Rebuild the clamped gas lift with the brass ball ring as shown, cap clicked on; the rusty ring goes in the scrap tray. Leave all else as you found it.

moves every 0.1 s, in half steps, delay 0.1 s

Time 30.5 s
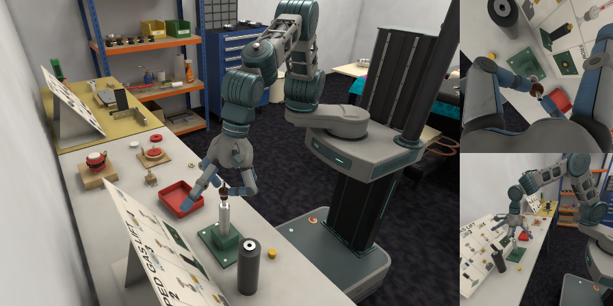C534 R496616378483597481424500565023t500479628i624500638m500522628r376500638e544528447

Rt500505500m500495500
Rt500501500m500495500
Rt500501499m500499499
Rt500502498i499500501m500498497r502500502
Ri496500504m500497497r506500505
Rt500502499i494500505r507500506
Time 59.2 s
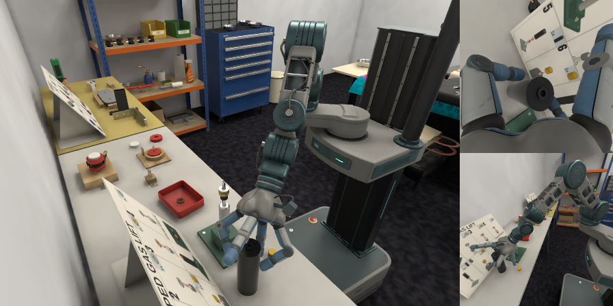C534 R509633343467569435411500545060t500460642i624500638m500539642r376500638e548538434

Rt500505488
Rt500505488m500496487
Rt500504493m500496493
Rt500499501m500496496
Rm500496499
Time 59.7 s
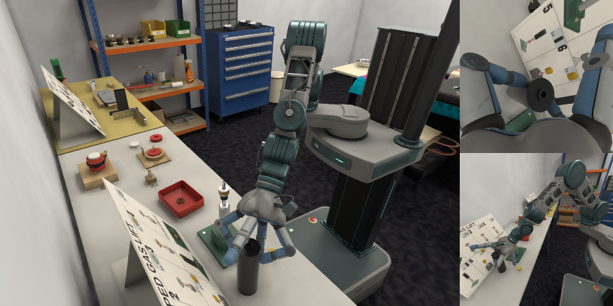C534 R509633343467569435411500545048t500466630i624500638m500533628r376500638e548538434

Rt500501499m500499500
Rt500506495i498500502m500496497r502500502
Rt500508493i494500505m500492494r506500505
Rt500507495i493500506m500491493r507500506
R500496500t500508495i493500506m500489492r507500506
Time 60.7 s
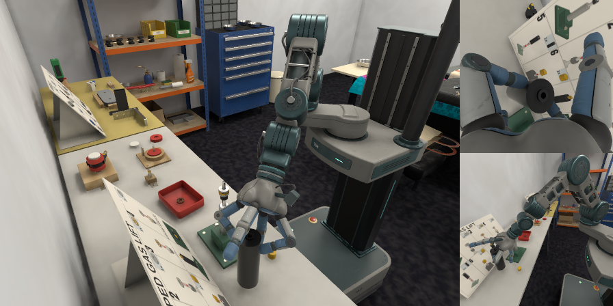C534 R509621343467569435411500545043t500468628i609500650m500531627r391500650e550533439

R499392502500508500500
R498390504500512500500i499500500r501500500
R496388507500512500500i503500498m500489492r497500498
R493390512501512498500
R489394521503514499500i498500501r502500501
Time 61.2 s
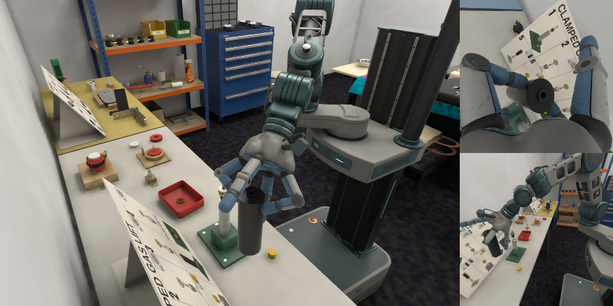C534 R508589345461569439416501554043t500468628i608500651m500530627r392500651e555523449

R484404534502512501500i498500501r502500501
R479420548500512500500
R470446563500512500500t500506496i498500501m500489491r502500501
R466472575500510500500
R461492584500508500500i497500502r503500502
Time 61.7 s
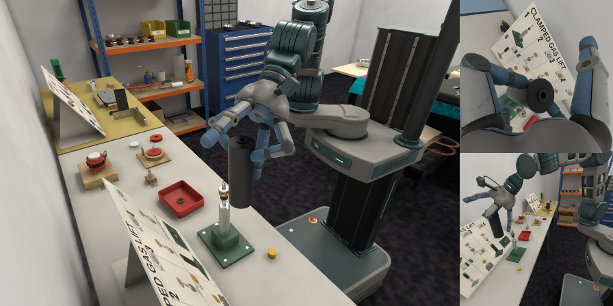C534 R502574359455569443421500561043t500468628i604500653m500530626r396500653e558518462

R461502588500508500500
R467504573
R478504549i500500499r500500499
R488502526503502499500
hold
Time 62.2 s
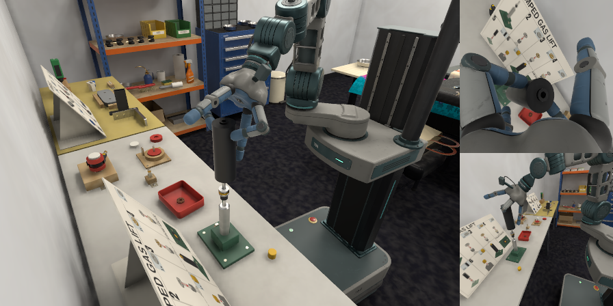C534 R494575376453569445424500565043t500468628i602500653m500530626r398500653e559517473

Rt500507497i496500502r504500502
hold
R500500500
R500512500499500497500
R499526497500500496500
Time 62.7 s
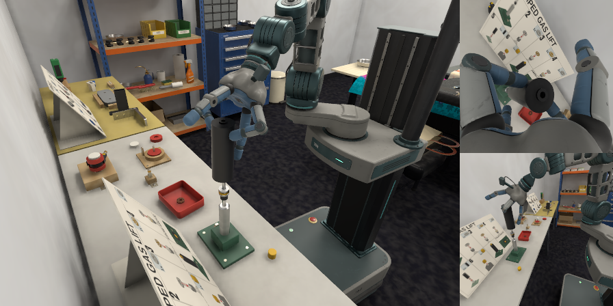C534 R494577375454569445424501565043t500468630i599500655m500530626r401500655e559517473

R498534499
R500536500501500498500
R502536501e494510494
R502540501
R501552503
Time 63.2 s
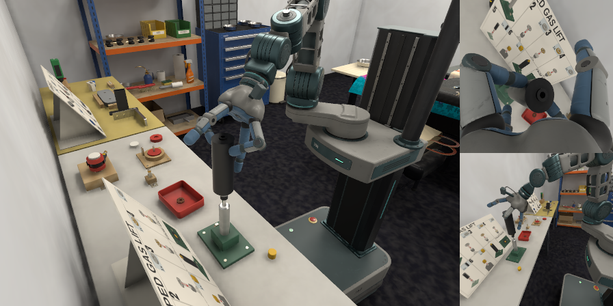C534 R494587375454570445424501565043t500468630i598500656m500530626r402500656e557519470

R500566500
R500576500
R502576501
R502572501
R501564503
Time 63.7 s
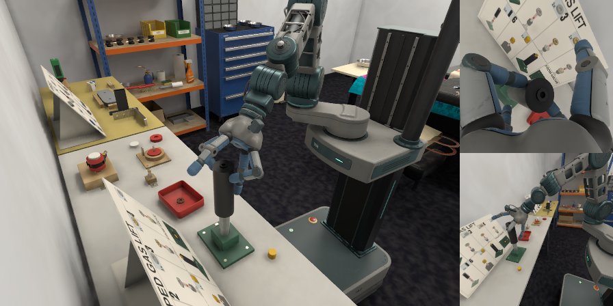C534 R494607375455570445424502565043t500468630i598500656m500530626r402500656e553522463

R501546503
R501528503
R500520500
R500520500
R502520501
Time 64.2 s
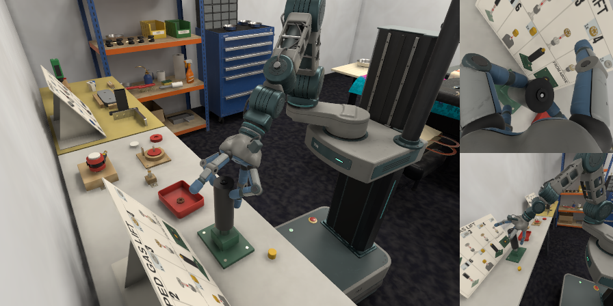C534 R494616375455570445424502565043t500468630i598500656m500530626r402500656e551525459

R502516501
R502510501
hold
hold
R500500500t500505496i499500500m500492495r501500500
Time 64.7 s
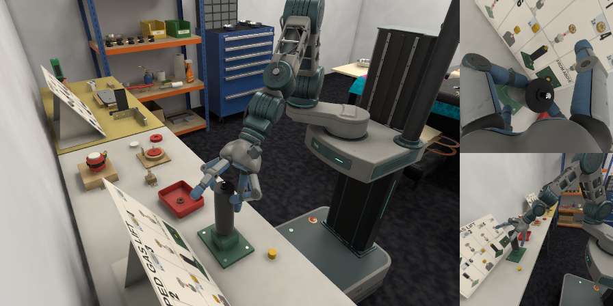C534 R494619375455570445424502565043t500468630i598500656m500530626r402500656e551525458

R500498500t500502499m500497499
Rt500499502i501500500m500501500r499500500
R500494500t500497508i501500500m500503503r499500500
R500482500t500498511m500505509
R500466500t500496514i512500493m500507516r488500493
R500446500t500496506i518500489m500507514r485500491
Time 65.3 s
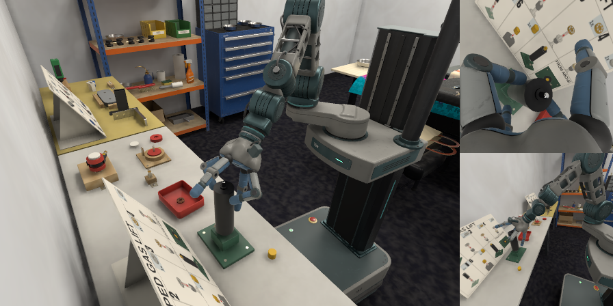C534 R494616375455570445424502565051t500464639i599500656m500534632r401500656e552524460

R502432501i518500488m500504508r485500491
R512442499503502499500i513500490r486500490
R527460496505502496500i509500492r489500491
R557476492507504492500t500500499i507500494
R583484490511508488500r495500495
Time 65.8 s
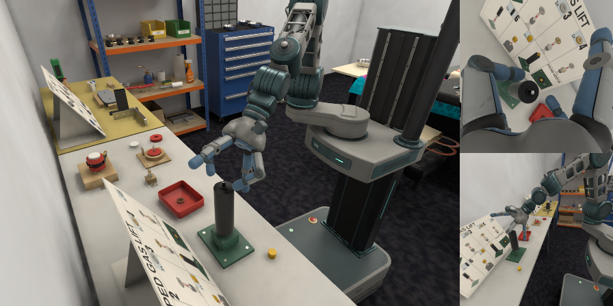C534 R498602375456572447425502566060t500461643i620500641m500539643r380500642e557520465

R595494488515510485500
R595504488518512484500
R587522490518512484500r499500499
R575540493516510484500
R560564494517510482500e506520451
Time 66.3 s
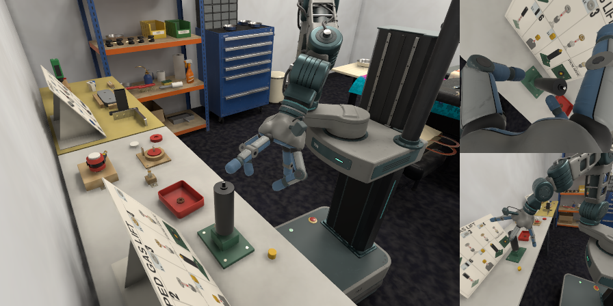C534 R524605372463585463432503573060t500461642i624500638m500539643r376500638e562519459

R549580494518512483500
R536592497518512483500
R525600495517510482500
R514600499514510483500
R509594500512508486500
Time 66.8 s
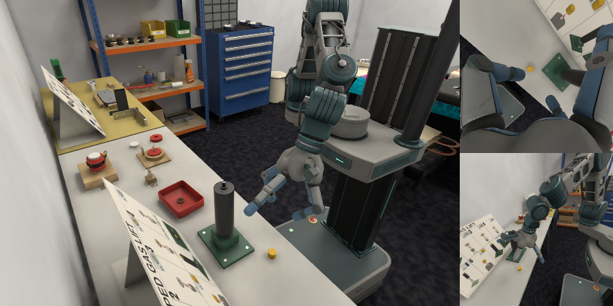C534 R533628371473594479440501580060t500461642i624500638m500539643r376500638e560527442

R504576500507504490500
R500552500503502495500
R499524502501502498500
R502508501
hold
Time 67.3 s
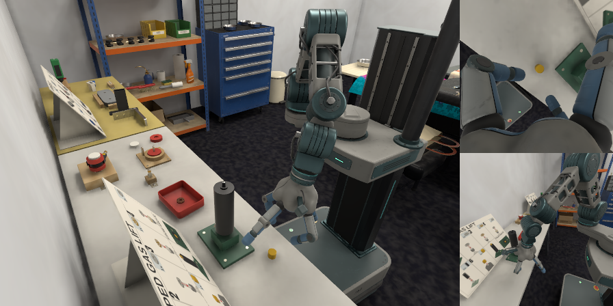C534 R534643372478596485444500583060t500461642i624500638m500539643r376500638e559532434

hold
R491510495t500504492m500495487
R484524487t500512485m500488485
R475542479m500489487
R469552477t500509493m500490494
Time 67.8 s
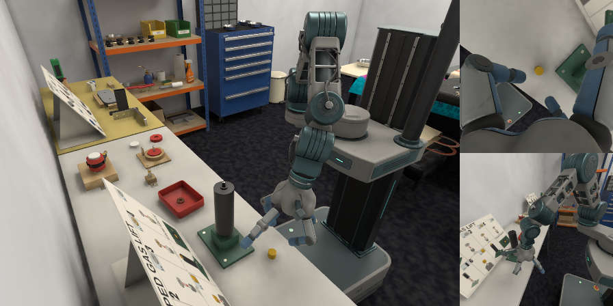C534 R531648369478597485443500582040t500471629i624500638m500530630r376500638e557536430

R475554484t500507498m500493498
R489546492m500494499
R496534498t500501499m500498498
R500522500t500503498i496500503m500495497r503500503
R500512500t500502499i500500501m500498499r500500501
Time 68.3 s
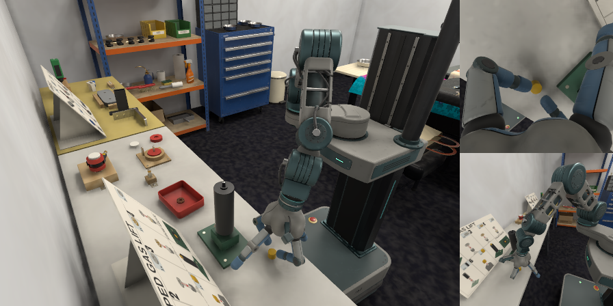C534 R528658367478597485444500583027t500477627i624500638m500523627r376500638e554543423

Rt500504498i496500504m500495497r504500504
Rt500505497i494500505m500493495r507500506
Rt500499502i502500498m500501502r499500499
Rt500503503m500498504
Rm500498504r495500495
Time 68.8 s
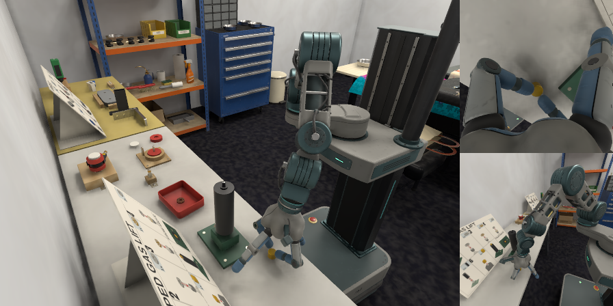C534 R528659367478596485443500582019t500481627i622500640m500518626r379500641e554543423

Rt500504501
Rt500505500m500495500
Rt500501499m500499499
Rt500502497i496500504m500497497r502500502
Ri493500506m500497496r504500504
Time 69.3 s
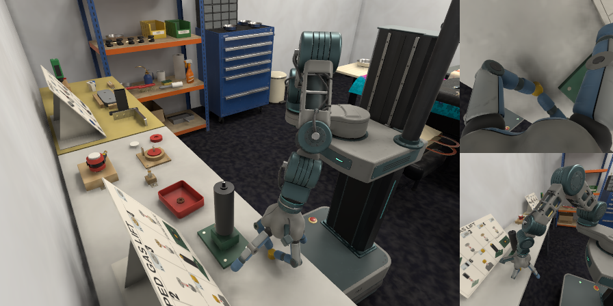C534 R528659367478596485443500582013t500484628i624500638m500516628r376500638e554543423

Rt500503498m500496497r505500504
Ri493500505m500495497r507500505
Ri493500505r507500505
Rt500503498i493500505m500494496r507500505
R500498500i493500505r506500504
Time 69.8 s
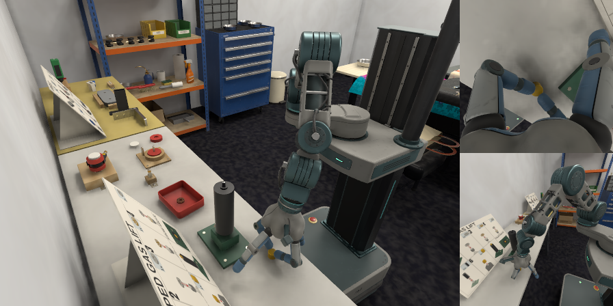C534 R528659367478596485443500582013t500484628i613500647m500516628r385500645e554543423

R500490500i493500505r507500504
R500476500i493500504r506500504
R500462500500498500500i493500504r505500503
R500448500i494500503r504500503
R499428502501496498500i494500503r504500503
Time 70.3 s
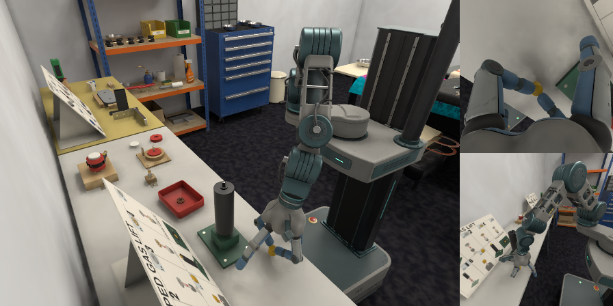C534 R528653367478596485443500582013t500484628i604500653m500516628r393500650e555538427

R497408501501492498500i494500503r504500503
R494398503500490500500r506500503
R492396502500490500500r507500504e504468552
R486396504502488501500
R484396505502488501500
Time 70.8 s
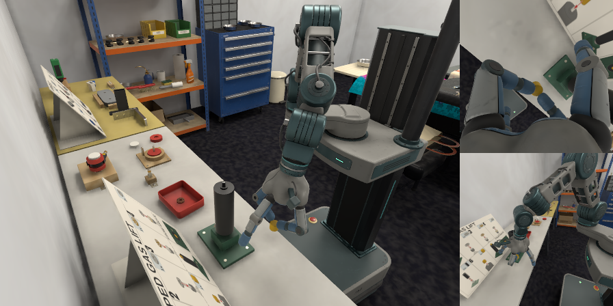C534 R526625368480596482435500576013t500484628i597500656m500516628r401500655e556528440

R476400507501488498500
R467406510501488498500
R456424515502490501500
R448444517502490501500
R435468519500490500500
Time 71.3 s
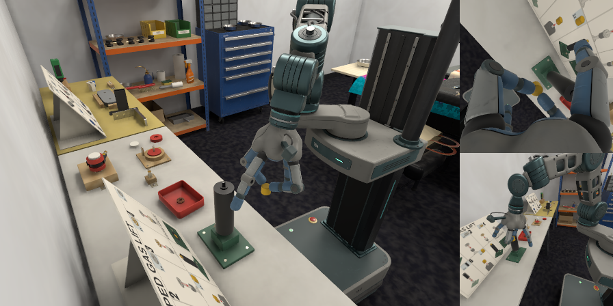C534 R517602371482597481427500568013t500484628i597500656m500516628r403500656e554523448

R426486523500492500500
R422498526500494500500
R428506524500494500500
R447510519
R469514511
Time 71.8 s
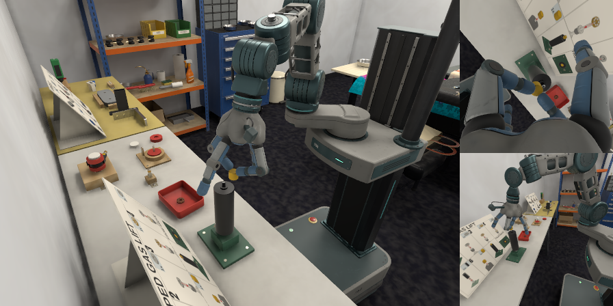C534 R499601377484597480423500564013t500484628i597500656m500516628r403500656e546525450

R487508502
hold
R499500502
hold
R502502501t500504497i501500499m500493494r499500499
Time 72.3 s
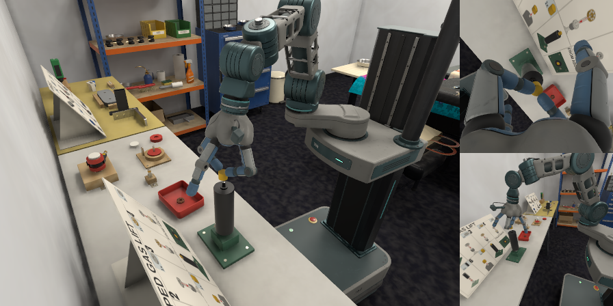C534 R496603378484597480423500564013t500484628i597500656m500516628r403500656e545525450

R503508499t500506495i502500499m500490491r498500499
R503514499501500498500i501500499m500489490r499500499
R500516500
R500518500i499500500r501500500
R500518500i499500501
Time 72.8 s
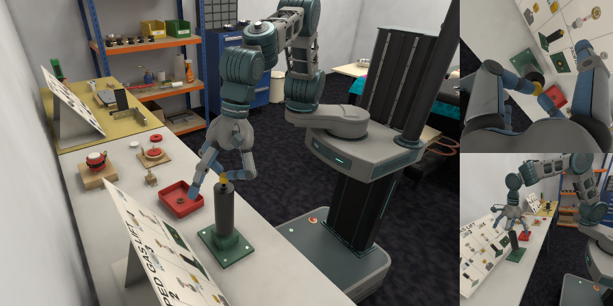C534 R497606378484597480423500564013t500484628i598500655m500516628r402500655e545526449

R500518500
R500518500
R500516500
hold
hold
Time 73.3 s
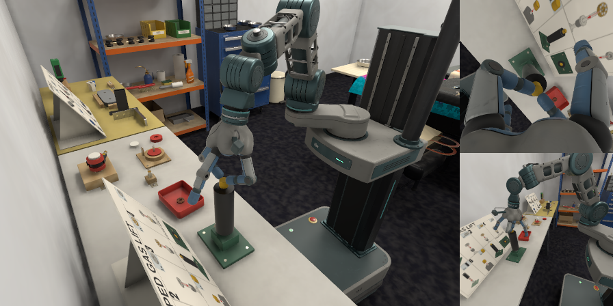C534 R497609378484597480423501564013t500484627i597500656m500516627r403500655e544526449

R500506500
R500500500
R500498500
R500494500
hold
